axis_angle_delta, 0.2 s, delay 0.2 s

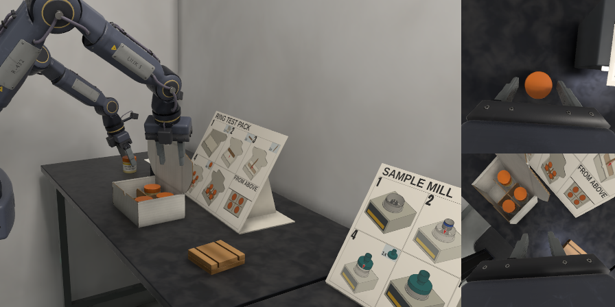R 546 -211 220, 22 26 -94, 77 -64 0, 41. L 666 411 49, 35 0 -94, 0 -100 0, 80. Base. Camera -20 -1374 587, 52 81 -26, 84 -54 2

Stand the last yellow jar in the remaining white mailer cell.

right position: 0.0 0.0 0.0; rotation: 1.00 0.03 0.07 0.1
left position: 0.0 0.0 0.0; gripper: 4.5
base: 0.0 0.0 0.0
